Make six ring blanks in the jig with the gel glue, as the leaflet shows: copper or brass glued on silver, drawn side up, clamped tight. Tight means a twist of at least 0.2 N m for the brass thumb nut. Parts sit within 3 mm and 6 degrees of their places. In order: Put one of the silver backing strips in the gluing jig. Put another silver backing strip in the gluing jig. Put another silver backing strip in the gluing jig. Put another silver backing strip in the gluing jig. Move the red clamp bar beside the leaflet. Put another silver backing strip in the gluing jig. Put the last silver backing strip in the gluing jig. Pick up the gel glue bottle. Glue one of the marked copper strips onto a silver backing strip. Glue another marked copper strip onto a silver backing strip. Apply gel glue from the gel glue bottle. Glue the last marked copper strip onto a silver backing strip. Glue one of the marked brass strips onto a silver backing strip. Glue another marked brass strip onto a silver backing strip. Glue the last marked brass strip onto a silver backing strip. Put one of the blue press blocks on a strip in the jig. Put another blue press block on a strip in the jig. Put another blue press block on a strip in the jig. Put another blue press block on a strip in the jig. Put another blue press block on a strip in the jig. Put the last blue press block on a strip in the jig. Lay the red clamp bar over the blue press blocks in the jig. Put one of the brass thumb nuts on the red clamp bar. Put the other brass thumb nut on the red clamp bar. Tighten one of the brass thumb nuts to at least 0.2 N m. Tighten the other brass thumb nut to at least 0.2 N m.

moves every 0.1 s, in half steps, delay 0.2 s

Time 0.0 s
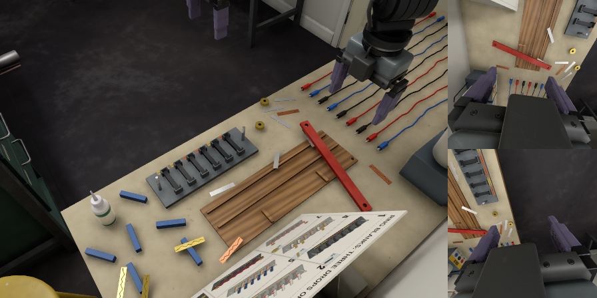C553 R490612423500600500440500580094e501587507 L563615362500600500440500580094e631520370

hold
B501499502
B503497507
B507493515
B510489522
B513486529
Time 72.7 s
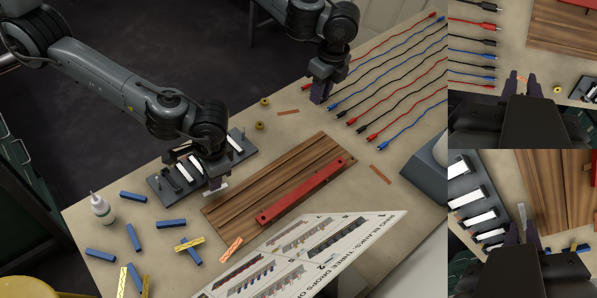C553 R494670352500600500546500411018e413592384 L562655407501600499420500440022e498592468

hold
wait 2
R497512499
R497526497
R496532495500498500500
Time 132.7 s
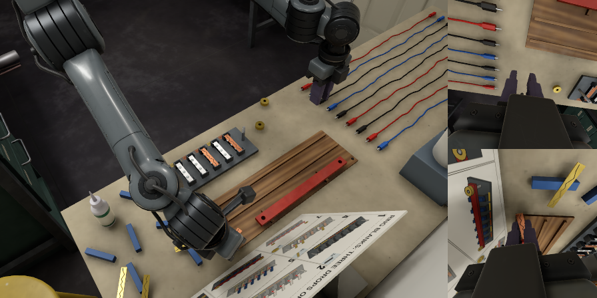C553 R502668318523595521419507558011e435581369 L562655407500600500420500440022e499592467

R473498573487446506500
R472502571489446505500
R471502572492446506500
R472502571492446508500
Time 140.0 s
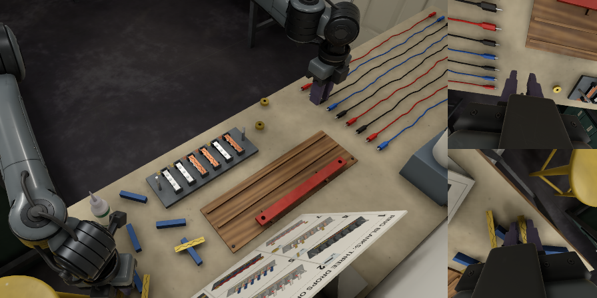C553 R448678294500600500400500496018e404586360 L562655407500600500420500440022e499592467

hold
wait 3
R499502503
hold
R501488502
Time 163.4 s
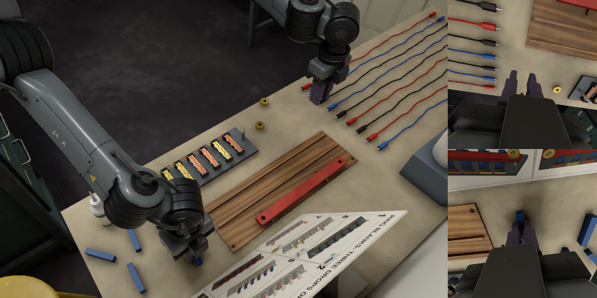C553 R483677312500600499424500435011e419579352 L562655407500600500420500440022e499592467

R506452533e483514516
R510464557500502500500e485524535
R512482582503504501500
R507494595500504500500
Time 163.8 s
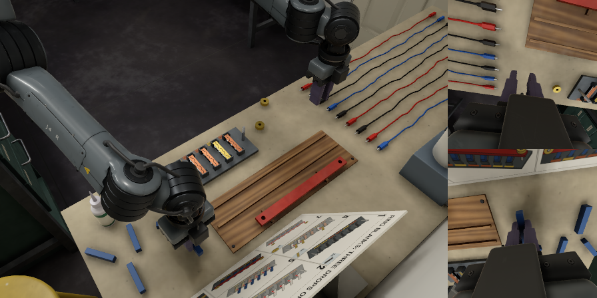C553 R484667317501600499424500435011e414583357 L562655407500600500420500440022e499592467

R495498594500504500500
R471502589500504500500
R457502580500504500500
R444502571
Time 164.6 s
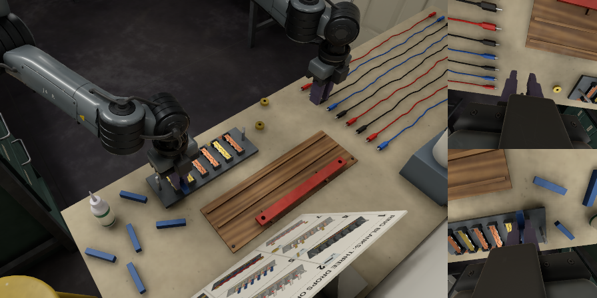C553 R471666352501600498421500439011e393592380 L562655407500600500420500440022e499592467

hold
hold
R500500500
hold
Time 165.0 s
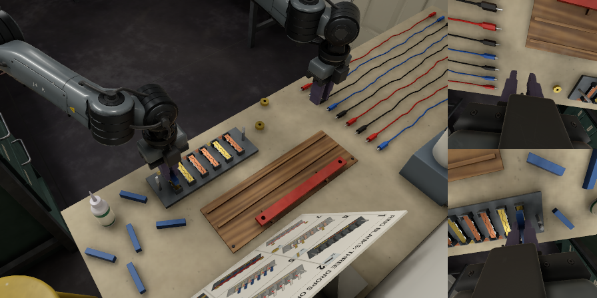C553 R468666355500600498420499440011e392592380 L562655407500600500420500440022e499592467

R500508500502500499500
R500514500
R500516500502500499500
R500514500
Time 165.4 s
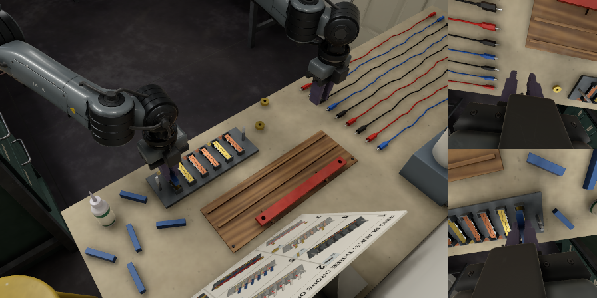C553 R468667355500600499420500440011e392592380 L562655407500600500420500440022e499592467

R500512500
R500510500
R500506500
hold
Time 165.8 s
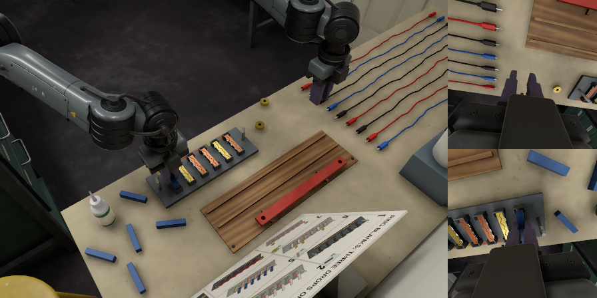C553 R468670355500600500420500440011e391591378 L562655407500600500420500440022e499592467

hold
R500500500500500500514
R500500500500500500511
hold
hold
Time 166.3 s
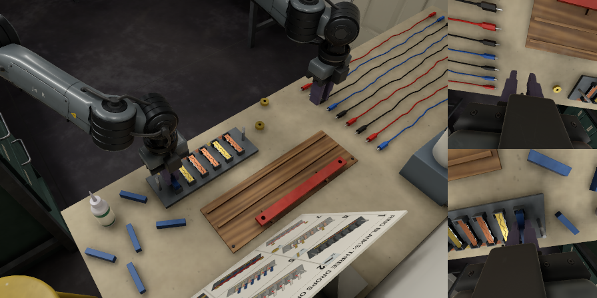C553 R468671355501600500420500440011e391591377 L562655407500600500420500440022e499592467

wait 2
R500498500
R501484502
R501466502
R503440501
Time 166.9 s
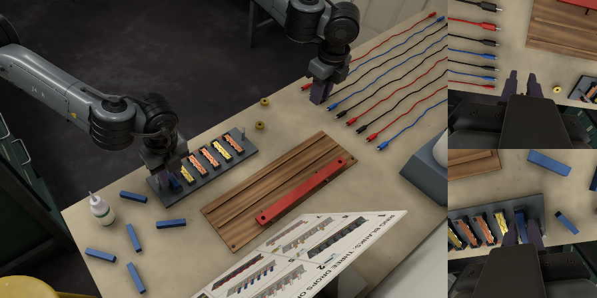C553 R468670355501600500420500440022e391591379 L562655407500600500420500440022e499592467

R502420495500502500500e564516610
R488426473500506500500e576508624
R467444449501508502500e566498589
R454470424500508504500e538498531
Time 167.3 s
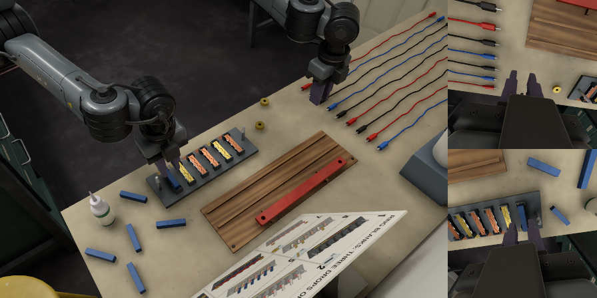C553 R468656354502600500419502441022e402594399 L562655407500600500420500440022e499592467

R451492408499510503500e517502484
R451510404498510501500e501502454
R454526411498508501500
R464552428500508500500
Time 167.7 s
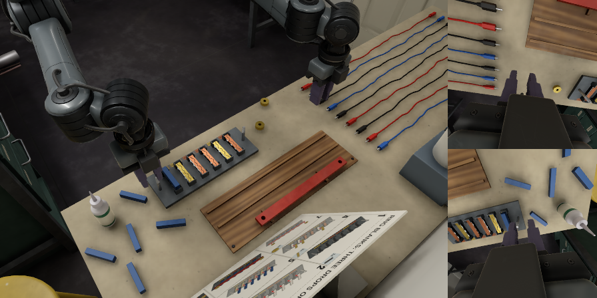C553 R459651337501600500415501447022e408593399 L562655407500600500420500440022e499592467

R474574446500508500500
R479568463498506501500
R485548476
R496526491499502498500
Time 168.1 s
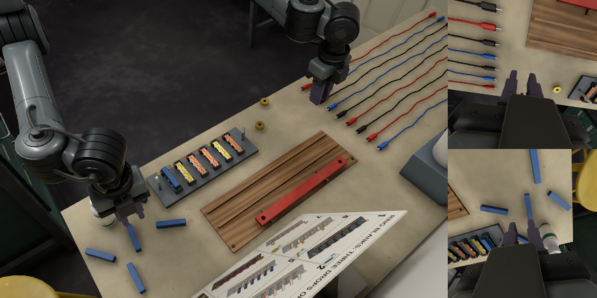C553 R452664322500600500412500452022e396592382 L562655407500600500420500440022e499592467

R499508498
hold
hold
R500514500500498500500
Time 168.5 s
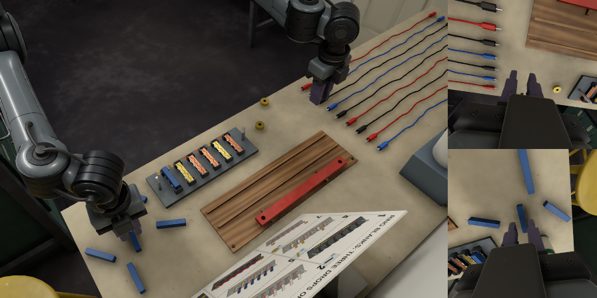C553 R450668320501600500412500453022e394592379 L562655407500600500420500440022e499592467

R500526500
R500530500500498500500
R500530500
R500526500
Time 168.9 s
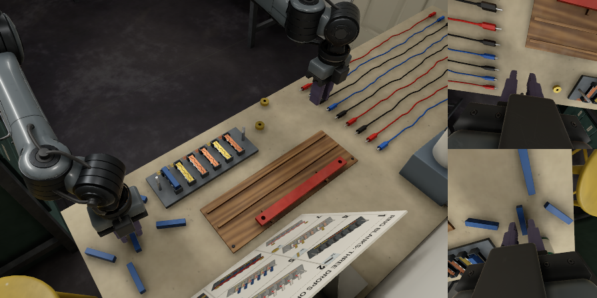C553 R450672320500600500412500452022e393591377 L562655407500600500420500440022e499592467

R500518500
R500508500
R500502500
hold
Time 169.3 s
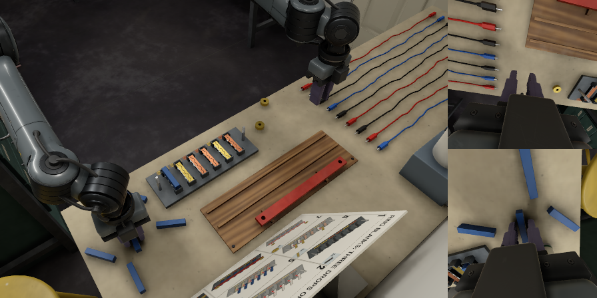C553 R450677320500600500412500452022e392591375 L562655407500600500420500440022e499592467

hold
R500500500500500500478
hold
hold
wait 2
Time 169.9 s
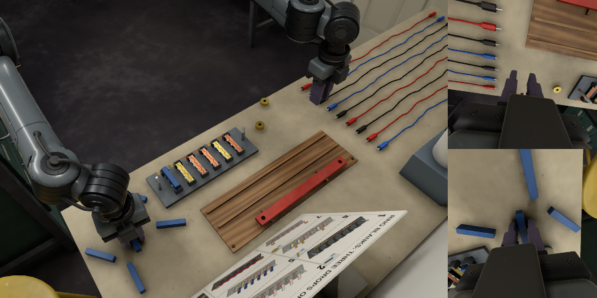C553 R450677320500600500412500452012e392591375 L562655407500600500420500440022e499592467

hold
R500496500
R500484500
R500466500
R503442503500498500500
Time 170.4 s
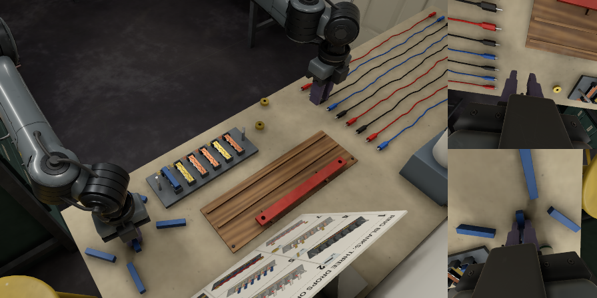C553 R450676320500600500412500452011e392591376 L562655407500600500420500440022e499592467

R509422511500496500500
R522424534501494502500
R536440561501492502500
R548466579501492502500
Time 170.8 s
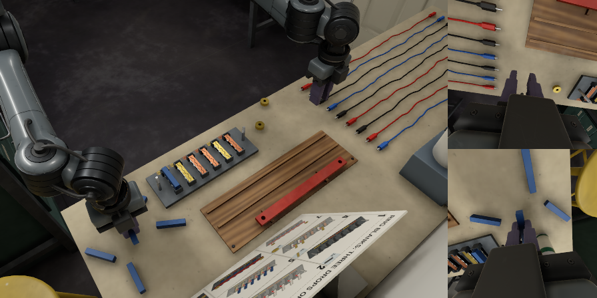C553 R452662322501600499413501450011e399593386 L562655407500600500420500440022e499592467

R554488588501494502500
R560502592500494500500
R560510592502492499500
R556524587502492499500
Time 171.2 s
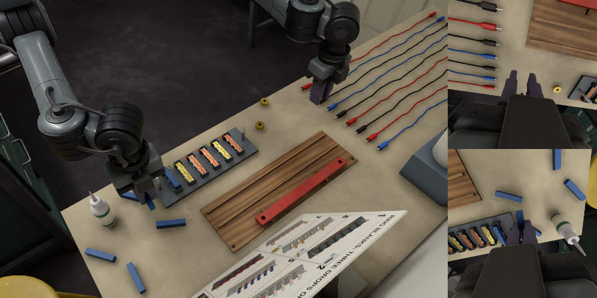C553 R462656339500600499416500445011e401594395 L562655407500600500420500440022e499592467

R550538579501492497500e478498460
R534542557e484496453
R522536534502496499500e492496466
R513520519
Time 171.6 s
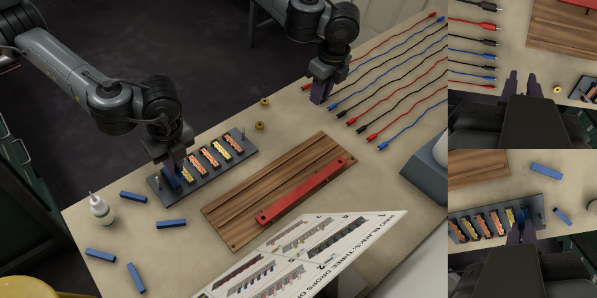C553 R474662358500600500420500440011e397593389 L562655407500600500420500440022e499592468

hold
hold
hold
hold
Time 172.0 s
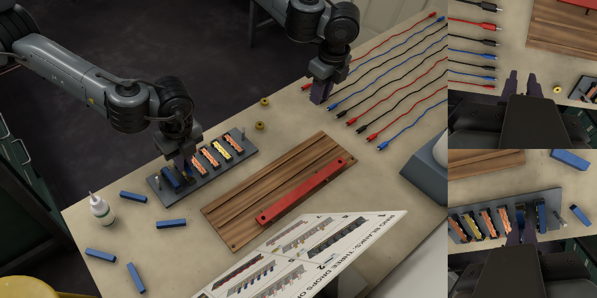C553 R476666361501600500420501440011e397593387 L562655407500600500420500440022e499592467

R500510500
R500520500
R499520498
R500514500
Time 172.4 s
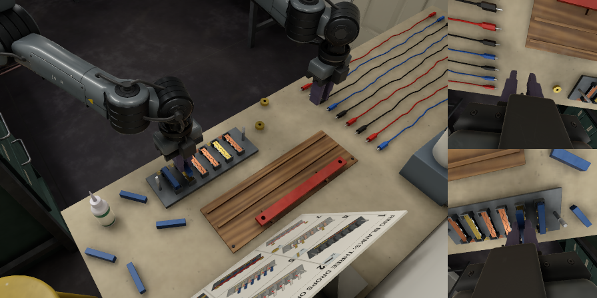C553 R476667361500600500420500440011e396593385 L562655407500600500420500440022e499592467

R500512500
R500512500
R500508500
hold
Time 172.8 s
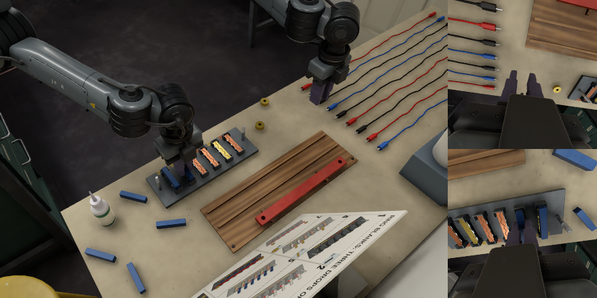C553 R476671361501600500420501440011e396592383 L562655407500600500420500440022e499592467

hold
R500500500
hold
hold
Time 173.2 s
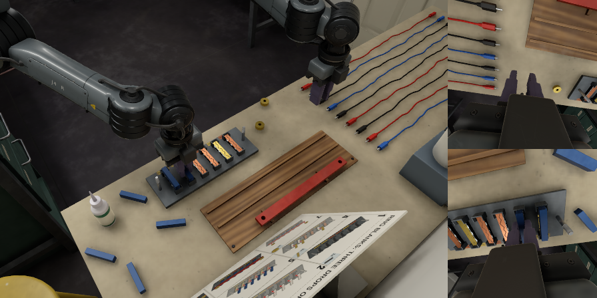C553 R476671361501600500420501440011e396592383 L562655407500600500420500440022e499592467

hold
R500500500500500500514
R500500500500500500511
hold
hold
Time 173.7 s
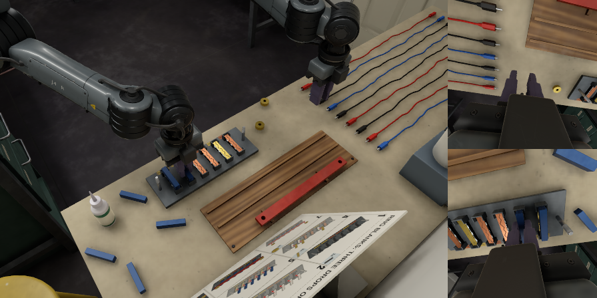C553 R476671361501600500420501440011e396592383 L562655407500600500420500440022e499592467

hold
hold
hold
R500492500
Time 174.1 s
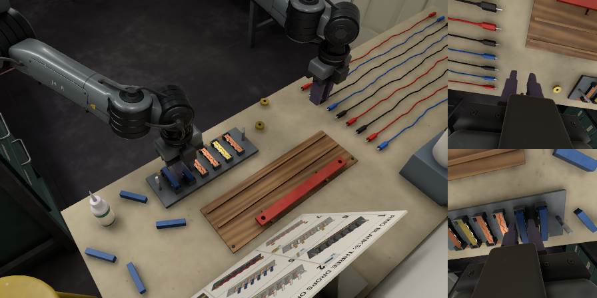C553 R476671361501600500420501440022e396592383 L562655407500600500420500440022e499592467

R500476500
R499458492
R493442475
R481452447499502503500
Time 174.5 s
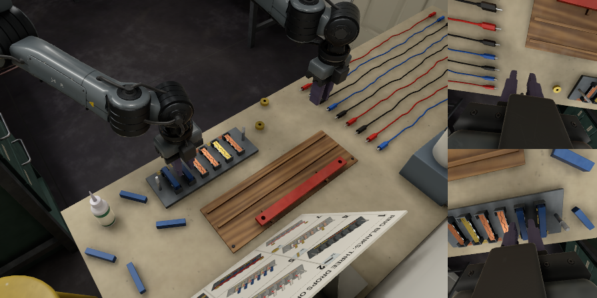C553 R476666360501600500420501440022e397593387 L562655407500600500420500440022e499592467

R471480419
R465496400499502503500
R465500395498504501500
R466500399
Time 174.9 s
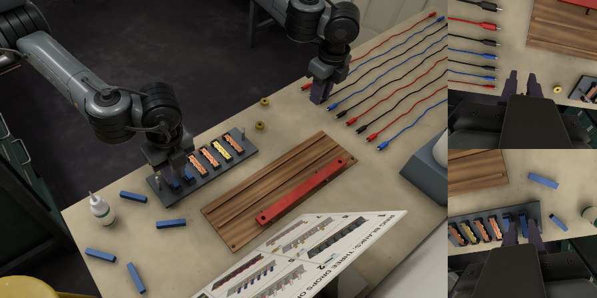C553 R470660344500600500420500441022e402593389 L562655407500600500420500440022e499592467

R466498399500502500500
R466498399501504502500
R466500399e503482427
R466512403498502501500e488476418
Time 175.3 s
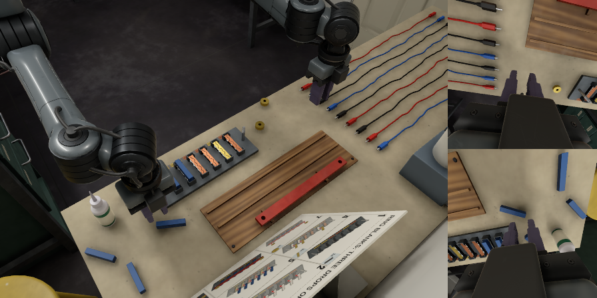C553 R463660321499600500418500443022e405592378 L562655407500600500420500440022e499592467

R467528410498502501500
R476538430498502501500
R485536450
R491526474
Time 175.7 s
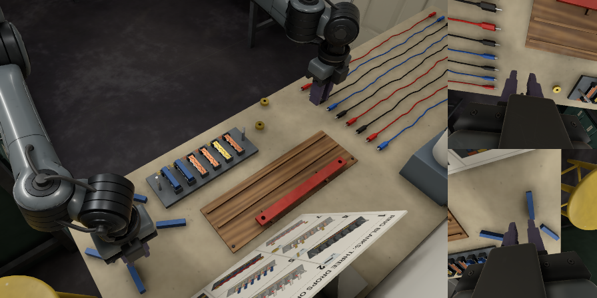C553 R457665302499600500417499444022e403586361 L562655407500600500420500440022e499592467

hold
hold
hold
R500502500
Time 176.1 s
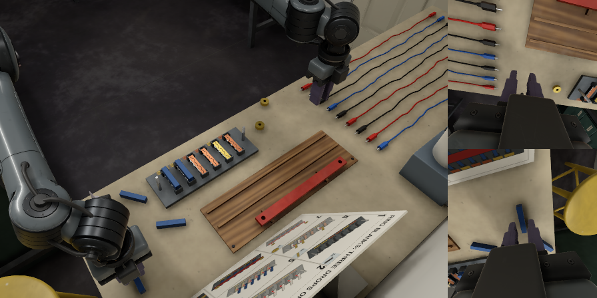C553 R455668298499600499417499444022e403584357 L562655407500600500420500440022e499592467

R500514500
R501526502501502497500
R501530502
R500532500
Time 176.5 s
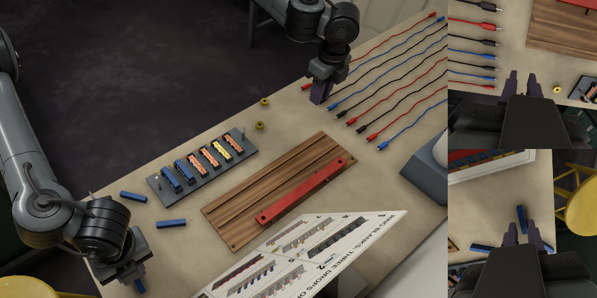C553 R455671298499600500417499445022e403584357 L562655407500600500420500440022e499592467

R500526500
R500518500
hold
R500502500
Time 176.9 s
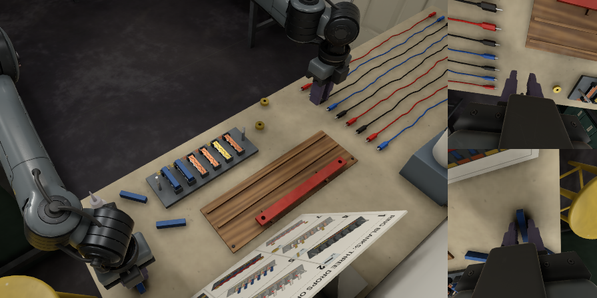C553 R455677299500600500417500445022e404583356 L562655407500600500420500440022e499592467

hold
hold
R500500500500500500478
hold
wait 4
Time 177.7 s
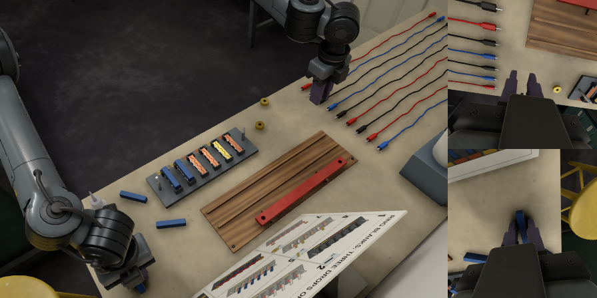C553 R455677299500600500417500445014e404583356 L562655407500600500420500440022e499592467

R500496500
R500484500
R501470502
R505452511500498500500
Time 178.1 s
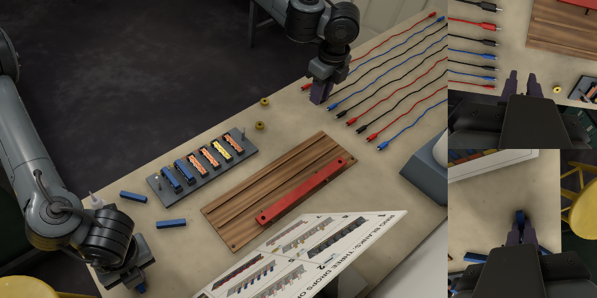C553 R455676299500600500417500445011e403584356 L562655407500600500420500440022e499592467

R512442527
R523452553
R535472579
R540488592500498500500
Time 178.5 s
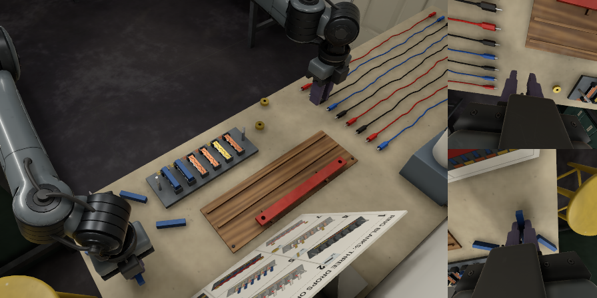C553 R457666303500600499417500444011e402587364 L562655407500600500420500440022e499592467

R539498594
R539500594503498501500
R542500595503498501500
R544502594500498500500
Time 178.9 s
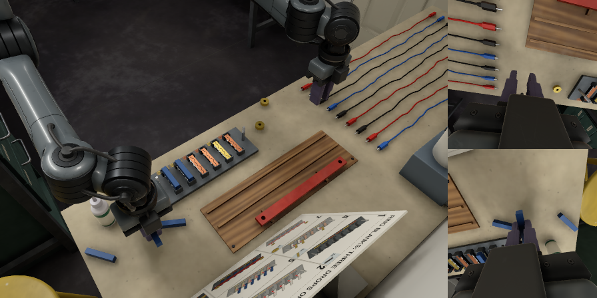C553 R465663323500600499418499443011e403591377 L562655407500600500420500440022e499592467

R541502593500498500500
R538500592500498500500
R540500592
R538504590502498499500
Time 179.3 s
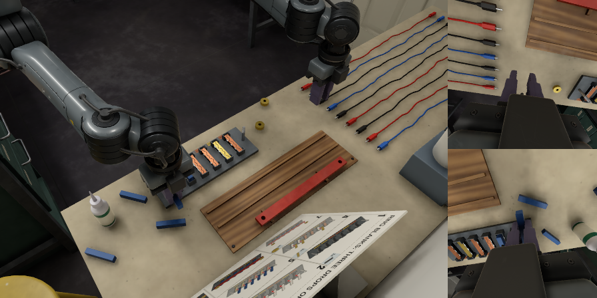C553 R474663344499600499419499442011e402593385 L562655407500600500420500440022e499592467

R537506584502496499500
R528512564
R519518542
R509512520
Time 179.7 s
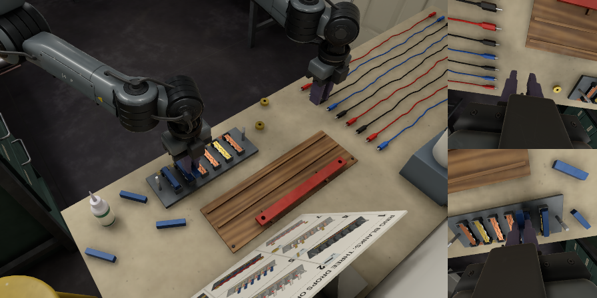C553 R482664363500600500420499440011e402593388 L562655407500600500420500440022e499592467

hold
hold
hold
R497508499e500498485
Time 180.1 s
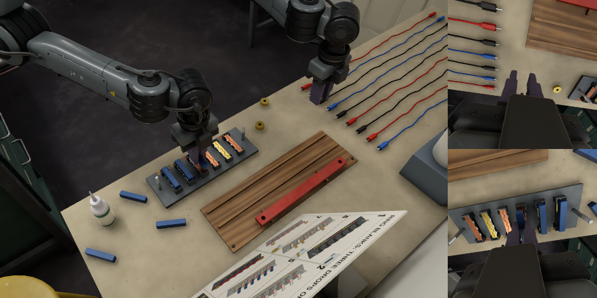C553 R484666367500600500420500440011e402593387 L562655407500600500420500440022e499592467

R495516498e497498479
R495518498e498498486
R498516501e499500492
R503514501
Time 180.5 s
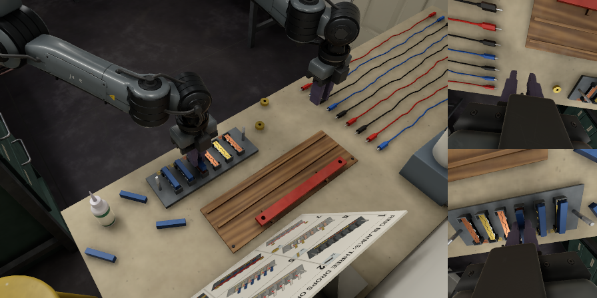C553 R483669366499600500420500440011e402593384 L562655407500600500420500440022e499592467

R500512500
R500506500
hold
hold
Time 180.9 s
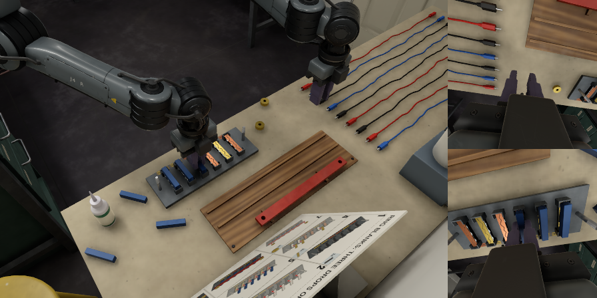C553 R483671367500600500420500440011e402593383 L562655407500600500420500440022e499592467

R500500500500498500514
R500500500500498500511
hold
hold
hold
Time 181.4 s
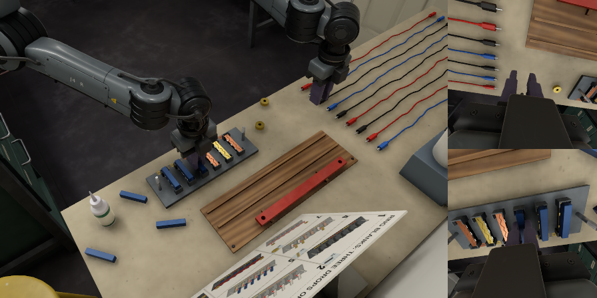C553 R483671367500600500420500439011e402593383 L562655407500600500420500440022e499592467

hold
R500492500
R500476500
R498462495500494500500
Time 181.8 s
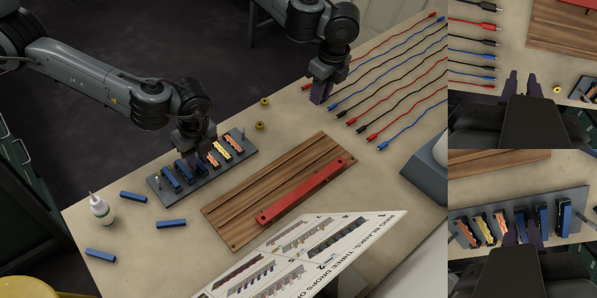C553 R483671367500600500420500439022e402593383 L562655407500600500420500440022e499592467

R494452481500482500500
R486456458500466500500
R477472438500452500500
R472488427498444501500
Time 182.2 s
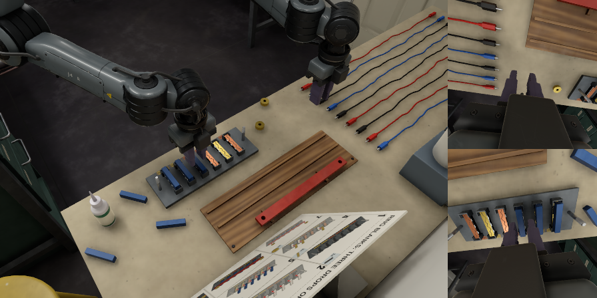C553 R482662364500600500427500432022e403593388 L562655407500600500420500440022e499592467

R472496423499442503500
R472502421501444502500
R474510422500444500500e495488439
R475520428500444500500
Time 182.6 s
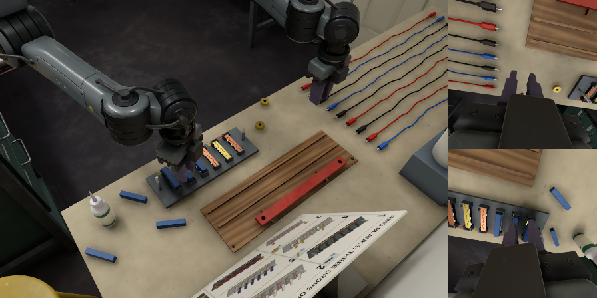C553 R477660347500600500462500408022e405592381 L562655407500600500420500440022e499592467

R479530437500448500500
R481532447500458500500
R485528465500470500500
R492518482500482500500
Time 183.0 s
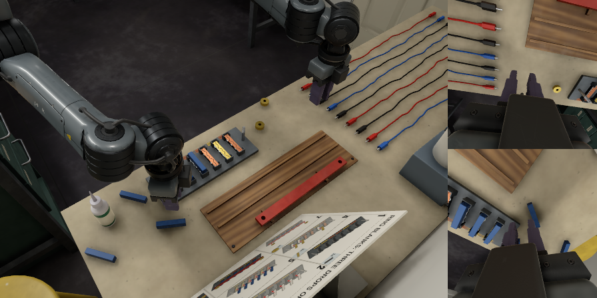C553 R472665332500600500502500400022e402588365 L562655407500600500420500440022e499592467

hold
R500502500
R501500502499500498500
R500500500
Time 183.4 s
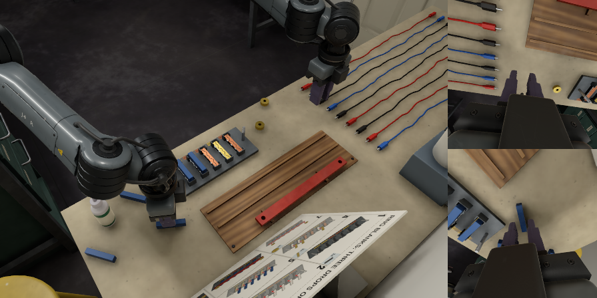C553 R470668328500600500513500401022e401586361 L562655407500600500420500440022e499592467

hold
R500508500
R501520502
R501528502
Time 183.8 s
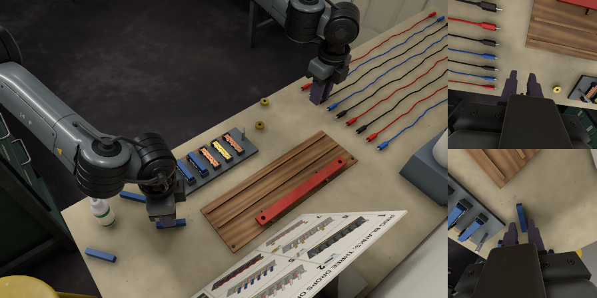C553 R470668328501600499513499401022e400586361 L562655407500600500420500440022e499592467

R503532501
R502528499500500500500
R502522499
R500514500
